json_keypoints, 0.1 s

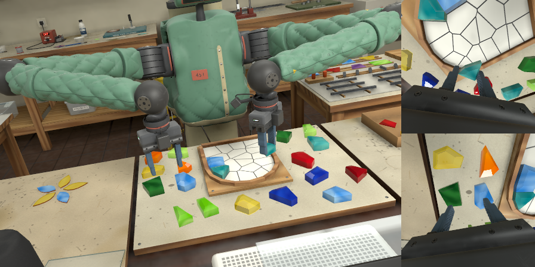R 684 -220 873, 0 1 -100, -25 97 1, 68. L 678 76 877, 0 0 -100, -72 69 0, 42. Camera 1546 -167 1371, -90 6 -43, 13 98 -13
{"right": {"points": [683.5, -221.3, 993.2, 694.8, -262.8, 872.8, 672.5, -177.6, 873.6]}, "left": {"points": [678.0, 75.3, 996.9, 655.6, 97.2, 877.0, 700.2, 54.2, 876.8]}}

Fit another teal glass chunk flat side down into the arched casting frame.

{"right": {"points": [684.9, -256.6, 989.3, 693.0, -299.4, 869.1, 677.3, -212.7, 869.5]}, "left": {"points": [677.7, 76.2, 996.7, 654.3, 87.6, 876.8, 701.0, 64.9, 876.7]}}
